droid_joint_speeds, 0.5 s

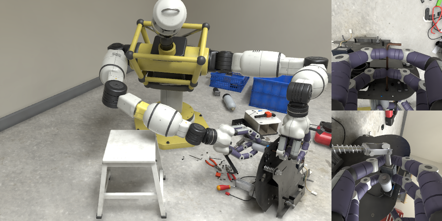R joints 112 -13 -106 68 -7 30 75, 600 532 347, -37 88 -29, -34 17 93, 12, tips 30 -15 234, 29 23 235, -29 28 234, -29 -31 234. L joints 142 75 -109 103 -91 95 -7, 738 703 383, 4 14 -99, 84 -55 -4, 0, tips 29 11 210, 29 -10 210, -29 -10 209, -29 12 210. Torso joints 13. Camera 1892 290 1221, -86 -15 -49, -18 98 2

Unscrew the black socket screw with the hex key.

[0.03, 0.00, 0.00, 0.02, 0.00, -0.01, 0.01, 1.00, 0.000, 0.000, 0.000, 0.000, 0.000, 0.000, 0.000, 0.000, 0.000, 0.000, 0.000, 0.000, -0.08, -0.64, -0.31, -0.53, 0.11, 0.59, 0.05, 1.00, 0.000, -0.004, -0.004, 0.000, 0.004, -0.004, 0.000, 0.004, -0.004, 0.000, -0.004, -0.004, -0.007]
